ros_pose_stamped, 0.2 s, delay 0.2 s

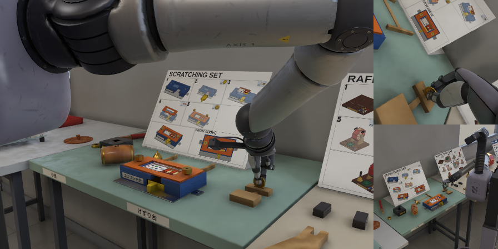R 440 -308 30, 12 -4 -99, 99 -5 12, 0, tips 14 35 104, 19 45 105, 5 42 105, -8 36 47. Base. Camera -290 -397 315, 92 34 -20, 34 -94 -2
pose: {position: {x: 0.4398, y: -0.3084, z: 0.0303}, orientation: {x: 0.723, y: 0.688, z: 0.030, w: 0.056}}
gripper: {position: 0.0000}
thumb: {thumb_x: 0.0135, thumb_y: 0.0351, thumb_z: 0.1038}
index: {index_x: 0.0186, index_y: 0.0454, index_z: 0.1052}
middle: {middle_x: 0.0054, middle_y: 0.0417, middle_z: 0.1050}
ring: {ring_x: -0.0083, ring_y: 0.0358, ring_z: 0.0468}
base: {forward: 0.0000, left: 0.0000, turn_left: 0.000}

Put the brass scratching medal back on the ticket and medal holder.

pose: {position: {x: 0.4405, y: -0.3088, z: 0.0249}, orientation: {x: 0.723, y: 0.689, z: 0.028, w: 0.054}}
gripper: {position: 0.0001}
thumb: {thumb_x: 0.0091, thumb_y: 0.0640, thumb_z: 0.0868}
index: {index_x: 0.0166, index_y: 0.0306, index_z: 0.0984}
middle: {middle_x: 0.0032, middle_y: 0.0257, middle_z: 0.0942}
base: {forward: 0.0001, left: -0.0002, turn_left: 0.000}
